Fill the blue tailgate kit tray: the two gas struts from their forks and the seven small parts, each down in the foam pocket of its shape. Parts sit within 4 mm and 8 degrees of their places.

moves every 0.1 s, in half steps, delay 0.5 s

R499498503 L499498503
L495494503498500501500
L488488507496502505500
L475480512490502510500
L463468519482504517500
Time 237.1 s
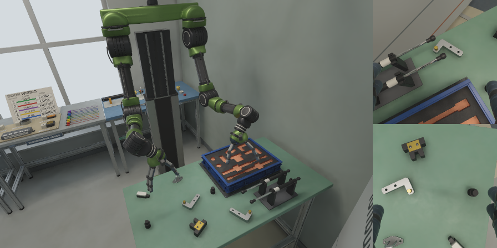C531 R460675417520594473422498438126t500425646i512574647m488574647e413630505 L558674445509580441402518510126t500575645i512426647m488426647e524632550

L450454526475506521500
L440444532471508526500
L434440533469508527500
L430438535468508529500
L429436536468508529500
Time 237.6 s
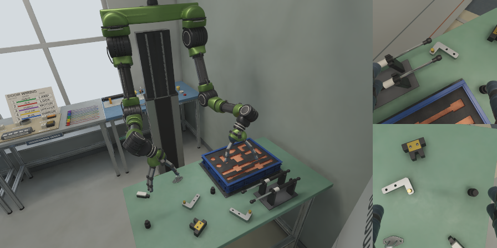C531 R460675417520594473422498438126t500425646i512574647m488574647e413630505 L554671447503577436401513510126t500575645i512426647m488426647e523633553

L430434538467508530500
R502492508497498499500 L430434538467508530500
R506480519494496497500 L428434539468508532500
R516464539488490495500 L429432541467510530500
R523446556483486494500 L430432542467510530500
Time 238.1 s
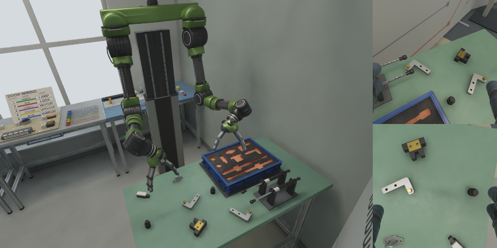C531 R460675417520594473422498438126t500425646i512574647m488574647e413630505 L539657454485559421401495515126t500575645i512426647m488426647e515637566

R528434574479482491500 L430430542467510530500
R530424582475480489500 L431430544468508532500
R533420587475478489500 L432430546469508531500
R532418588475478489500 L432430546469508531500
R532418588475478489500 L434428549467510530500
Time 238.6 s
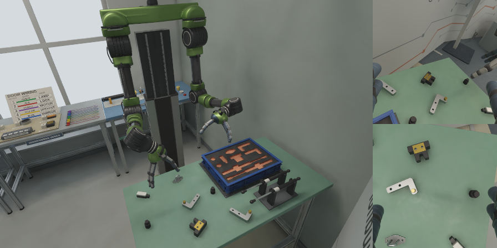C531 R463669423523592468425496434126t500425646i512574647m488574647e412632511 L522642462469532411406477525126t500575645i512426647m488426647e507638578

R531418586474478487500 L436428553467510530500
R531418586474478487500 L441426559468510532500
R529418587475478489500 L445424566469510531500
R525426580478480490500 L453424575469508531500
R521436569481482490500 L461424585469508531500
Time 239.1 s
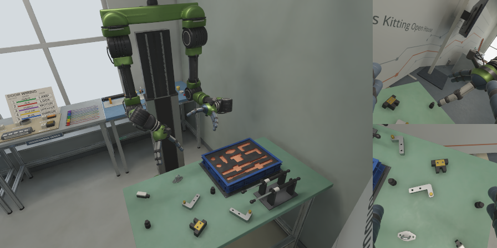C531 R471649444538580454437487424126t500425646i512574647m488574647e409637527 L505623473458497409416462540126t500575645i512426647m488426647e500637590

R516450553486486492500 L471424590469508531500
R513462539490488494500 L478424595470508529500
R507478524494492497500 L486426600472508528500
R502490512496496498500 L489428603472508528500
L494428602471508526500
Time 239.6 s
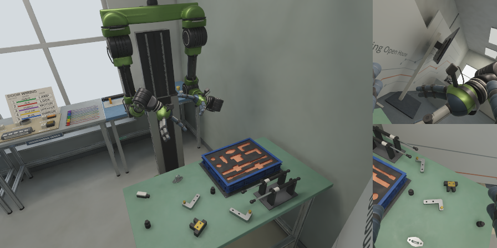C531 R477633460551568448447477418126t500425646i512574647m488574647e404638538 L495607487457469415428455553126t500575645i512426647m488426647e495633604

R499498503 L497430603471508526500
L499430604473508525500
L500430606473508525500
L503432602474508524500
L505436598474508524500
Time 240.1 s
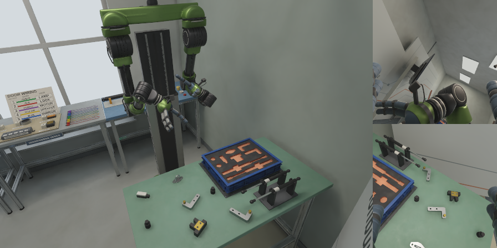C531 R479628465556564447451475417126t500425646i512574647m488574647e403638540 L491589510462443427442454567126t500575645i512426647m488426647e490627619

L506444587477506520500
L506454570482506517500
L504466551486504512500
L504476535491504508500
L502486520493502504500
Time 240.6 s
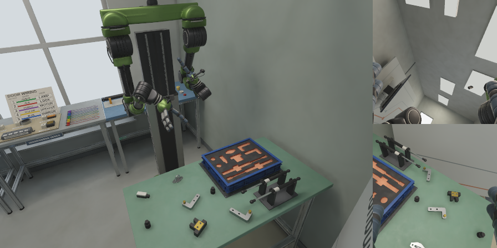C531 R479628465556564447451475417126t500425646i512574647m488574647e403638540 L492572536472422444456459580126t500575645i512426647m488426647e487617633

L500494509
L499498503498500501500
hold
hold
R499502498t500501500i500499500m500499500
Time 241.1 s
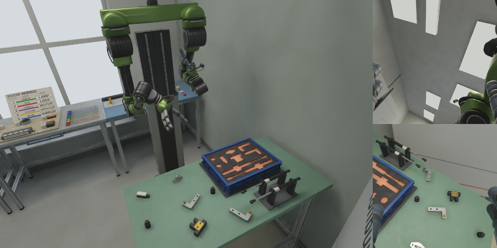C531 R479628465556564447451475417126t500425646i512574647m488574647e403638540 L493565546477416452461463584126t500575645i512426647m488426647e488612640

R495510491500504500500t500509500i500491500m500491500
R489524481501508497500t500512500i500488500m500488500
R478544466502516496500t500511500i500489500m500489500
R471562452503520494500t500510499i500490499m500490499
R463576443503526494500t500511500i500489500m500489500
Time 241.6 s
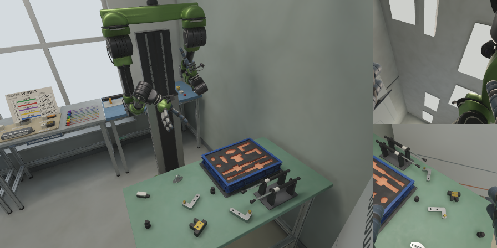C531 R479628465556564447451475417126t500425646i512573647m488573647e403638540 L493565546477415452461463584126t500575645i512426647m488426647e489612640

R459588436502528492500t500511500i500489500m500489500
R457592432502532492500t500512500i500488500m500488500
R455594433504532491500t500511500i500489500m500489500
R455594433504532491500t500511500i500489500m500489500
R453594434502532492500t500512500i500488500m500488500
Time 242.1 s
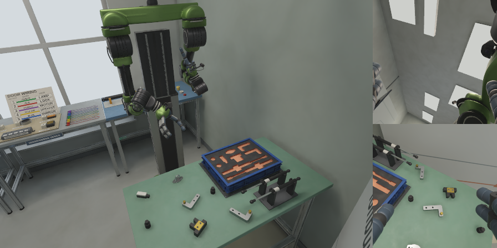C531 R473641455550563441438479424093t500444646i512554647m488554647e401638545 L493565546477415452461463584126t500575645i512426647m488426647e489612640

R452594433502532492500t500512500i500488500m500488500
R453594434502532492500t500504500i500497500m500497500
R453594434503532494500t500509498i500493499m500493499
R453594434503532494500t500504500i500496500m500496500
R453594434503534494500t500509498i500493499m500493499
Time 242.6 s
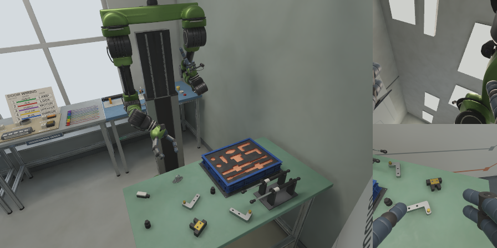C531 R464660441541562433422485439063t500459646i512540647m488540647e401637548 L493565546477415452461463584126t500575645i512426647m488426647e489612640

R453592434503534494500t500520494i500484496m500484496
R452592435503534494500t500505499i500496499m500496499
R452592433503534494500t500495502i500503501m500503501
R452590435506534494500
R453586437506534494500
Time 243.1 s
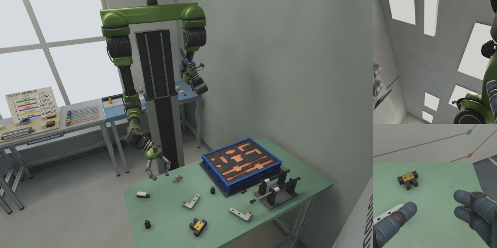C531 R453682425527562426409492460043t500470645i512530646m488530646e402638543 L493565546477415452461463584126t500575645i512426647m488426647e489612640

R458576446507532496500
R465564455505528497500
R474546466506520499500t500499500
R481530479504514500500
R490514490
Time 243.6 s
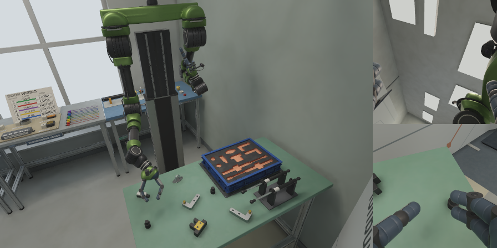C531 R441704410510564424401498485040t500471645i512529646m488529646e405637530 L493565546477415452461463584126t500575645i512426647m488426647e489612640

R495506499500504500500
hold
hold
hold
hold
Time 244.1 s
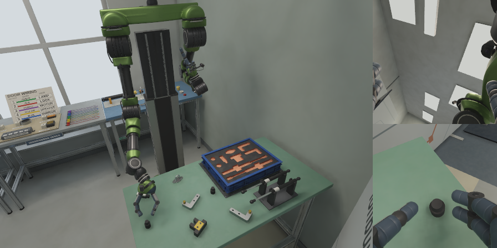C531 R435714403499567426400500501042t500470646i512529647m488529647e406635519 L493565546477415452461463584126t500575645i512426647m488426647e489612640

hold
R502510508
R503524514
R504532511
R501530502
R500526488
R499524482502500499500t500504500i500496500m500496500
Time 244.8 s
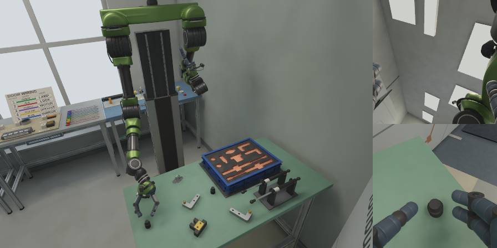C531 R435715403499567426400500501042t500470646i512529647m488529647e406635519 L493565546477415452461463584126t500575645i512426647m488426647e489612640

R499520478t500512500i500488500m500488500
R498518480t500512500
R500512488t500512500i500488500m500488500
R500504496t500503499i500498499m500498499
Rt500505498i500497499m500496499
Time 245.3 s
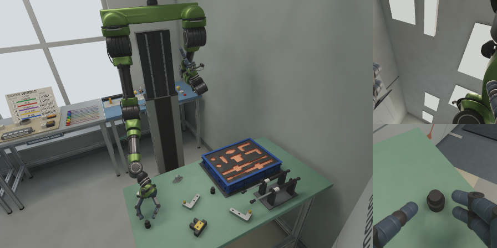C531 R436722402499567426400500501039t500472646i512527647m488527647e407633513 L493565546477415452461463584126t500575645i512426647m488426647e489612640

Ri500498499
Rm500495499
Rt500504499i500497499
Rt500505498i500497499m500494498
Rt500506498i500496499
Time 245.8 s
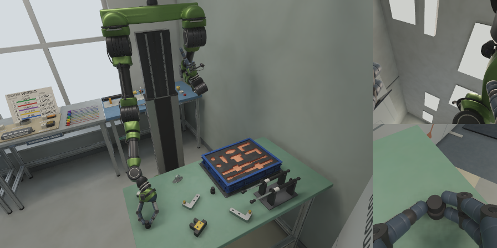C531 R435724400499567426400500501017t500483645i512517646m488518646e408631506 L493565546477415452461463584126t500575645i512426647m488426647e489612640

Rm500493498
Rt500507498i500495499
hold
hold
Rm500493498
hold
R499498503
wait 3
R501480502498498501500
R506462506498494501500
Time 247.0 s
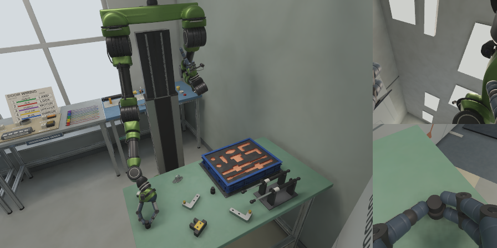C531 R435724400499567426400500501015t500484645i512515646m488517646e408631506 L493565546477415452461463584126t500575645i512426647m488426647e489612640

R531452526497484499500
R557454548499474498500
R582460566499470498500i500494498
R594464576499470498500i500493497
R600470579499472498500
R601474580499472498500
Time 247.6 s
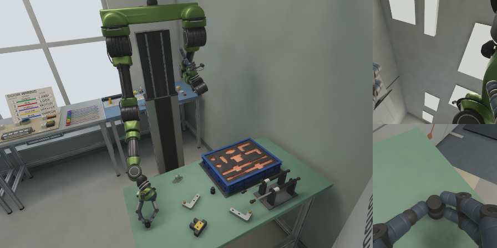C531 R436720400501567426400500499015t500484645i512515646m488517646e407633513 L493565546477415452461463584126t500575645i512426647m488426647e489612640

R599474581499474498500
R599474584501474497500
R599472584501474497500
R598472582500474496500
R597474585500474496500
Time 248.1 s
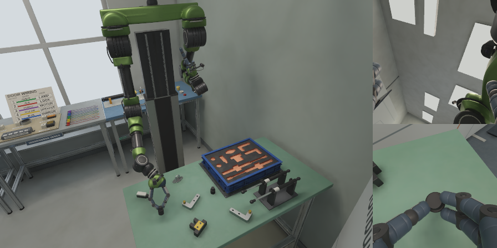C531 R456712416518566427403501477011t500486644i512515646m488514646e407637527 L493565546477415452461463584126t500575645i512426647m488426647e489612640

R596474583501474497500
R595474586501474497500
R594472584499476498500
R595472586499476498500
R595474586499474498500
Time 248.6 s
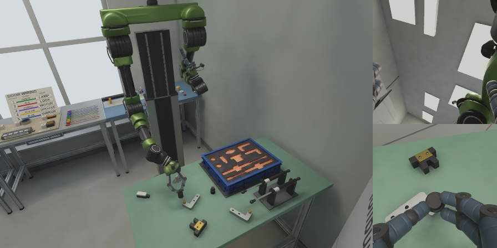C531 R482705437534566433410502456011t500486644i512515646m488514646e406638536 L493565546477415452461463584126t500575645i512426647m488426647e489612640

R594476589501474497500
R594480589501474497500
R593486590501472497500
R589496587500472500500
R578510580499474503500
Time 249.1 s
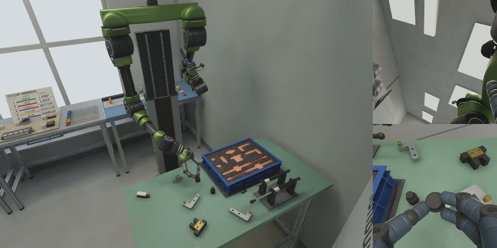C531 R502700455546565440419502442011t500486644i512515646m488514646e406638538 L493565546477415452461463584126t500575645i512426647m488426647e489612640

R566522568500476504500
R544530549500480504500
R525528527500484504500
R509518511499490503500
Rt500505499i500492497m500497499
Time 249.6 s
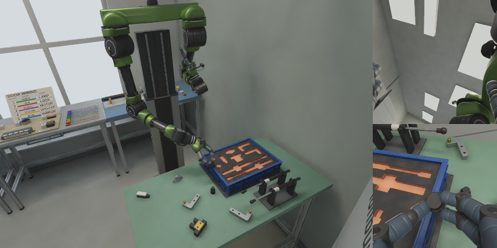C531 R523697475557565450433503426011t500486644i512515646m488514646e412637536 L493565546477415452461463584126t500575645i512426647m488426647e489612640

hold
R498498501
hold
R498502501
R497514499
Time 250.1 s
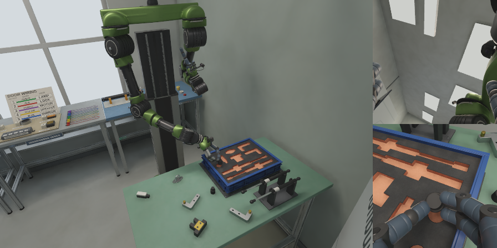C531 R532703484561567457443500418011t500486644i512514646m488514646e417636533 L494565546477415452461463584126t500575645i512426647m488426647e489612640

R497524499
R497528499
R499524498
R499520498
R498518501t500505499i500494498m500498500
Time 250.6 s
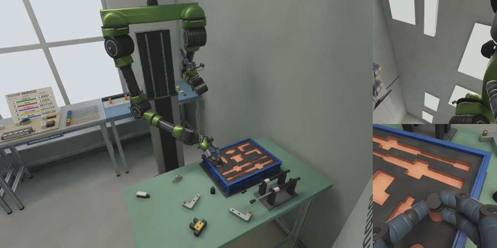C531 R532703484561567457443500418012t500485645i512514646m488514645e417636533 L493565546477415452461463584126t500575645i512426647m488426647e489612640

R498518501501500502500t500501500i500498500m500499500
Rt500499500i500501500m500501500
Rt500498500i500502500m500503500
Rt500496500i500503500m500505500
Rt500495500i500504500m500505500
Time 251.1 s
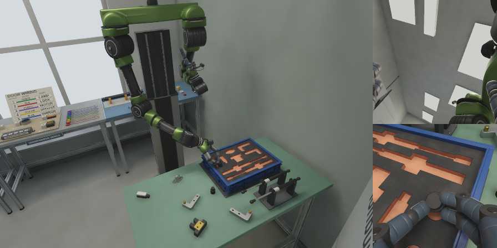C531 R531708483562566457443500418011t500486645i512514645m488514645e419636532 L493565546477415452461463584126t500575645i512426647m488426647e489612640

Rt500491501i500507501m500507501
Rt500492501i500508501m500506501
Ri500508501
Rt500499500i500502500
Ri500499500m500502500
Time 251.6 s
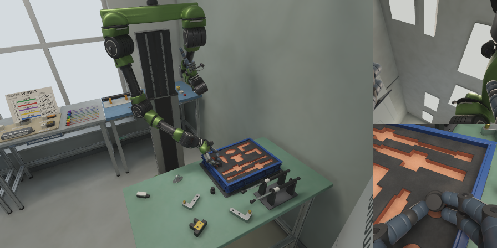C531 R531709484561567458443500418017t500482645i512517646m488516646e419636532 L493565546477415452461463584126t500575645i512426647m488426647e489612640

hold
hold
hold
hold
hold
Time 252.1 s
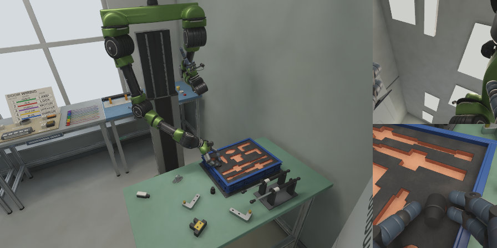C531 R531710483561567458443500418031t500475646i512524646m488523646e420636532 L493565546477415452461463584126t500575645i512426647m488426647e489612640

R497500499
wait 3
R497500502496500500500m500501501
R496500505491500500500
R493502508486502499500
R493502511481504499500
R492504514478504501500m500501500
R494504513475504500500
R494504513477502499500
R494504510481502499500
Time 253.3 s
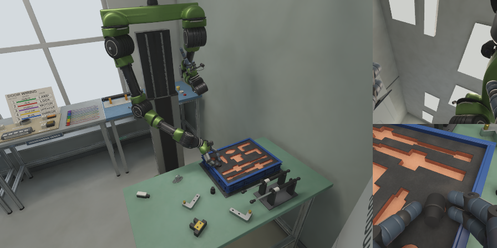C531 R531710484561565454443496418031t500475646i512524646m488523647e419636533 L494565546477415452461463584126t500575645i512426647m488426647e489612640

R495502507487502501500m500501500
R496500505491502500500
hold
R498500501497500499500
hold
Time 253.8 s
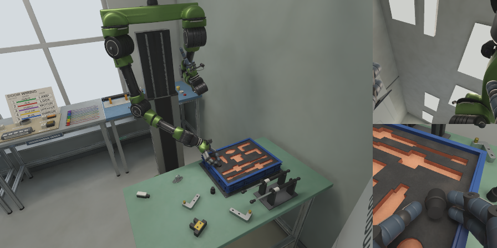C531 R530711486559555441441481422032t500475646i512524646m488524647e416637535 L493565546477415452461463584126t500575645i512426647m488426647e489612640

Rt500504500i500497500m500496500
Rt500512500i500489500m500488500
Rt500512500i500489500m500487500
Rt500505500i500496501m500495500
Rt500504498i500497499m500496498
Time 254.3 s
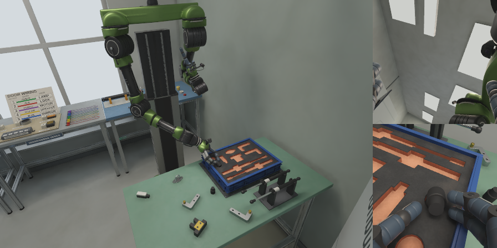C531 R529711487559553439440478423032t500475646i512524646m488524647e415637536 L493565546477415452461463584126t500575645i512426647m488426647e489612640

Rt500506497i500495498m500495498
Rt500504498i500496498m500497498
Rt500504498m500496498
Rt500504499i500495498m500495498
hold
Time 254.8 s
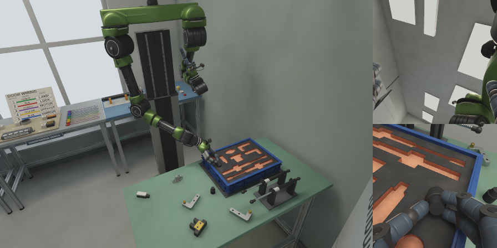C531 R529711487559553439440478423014t500484646i512516647m488515647e415637536 L493565546477415452461463584126t500575645i512426647m488426647e489612640

hold
R498494501
R498490501
R500482500501502502500
R500478500505504504500
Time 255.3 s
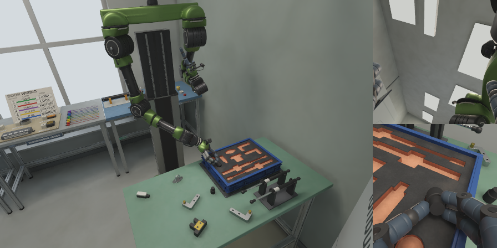C531 R529711487559553439440478423013t500486645i512516647m488515646e416637536 L493565546477415452461463584126t500575645i512426647m488426647e489612640

R503478501513508506500
R504480500520512511500
R506482499525516516500
R505484497529518518500
R506486494529518518500
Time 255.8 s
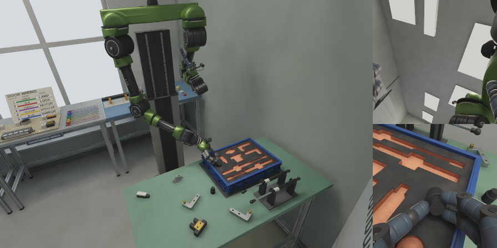C531 R530708487558555439440478423013t500485645i512516647m488515646e414637536 L493565546477415452461463584126t500575645i512426647m488426647e489612640

R504488495529518518500
R506490494529518518500
R506492494529518518500
R506494494529518518500
R506494494528518516500
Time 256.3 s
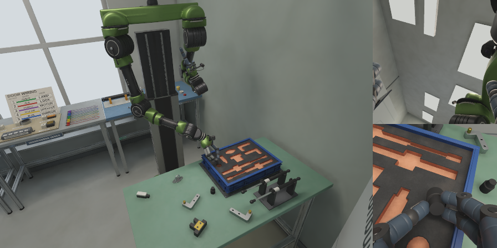C531 R531705487544572446433486427013t500485645i512516646m488515646e418636535 L493565546477415452461463584126t500575645i512426647m488426647e489612640

R505494493528518516500
R505494493529518518500
R507496492530518517500
R507498492530518517500
R506498490529516518500
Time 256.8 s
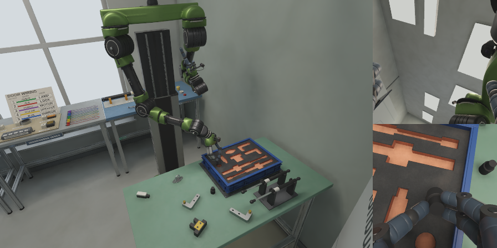C531 R532704485524589460424492436013t500485645i512516646m488515646e427634531 L494565546477415452461463584126t500575645i512426647m488426647e489612640

R504498491529516518500
R504498491528516516500
R502500492524516514500m500496499
R503500494520512511500
R501500497515508510500
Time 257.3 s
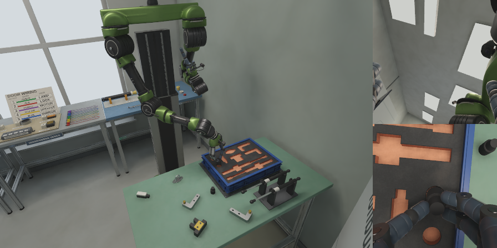C531 R533704484508597478417494444013t500485645i512516646m488515646e438629524 L494565546477415452461463584126t500575645i512426647m488426647e489612640

R499498498i500494498
hold
R498498501500502500500
hold
R498498501
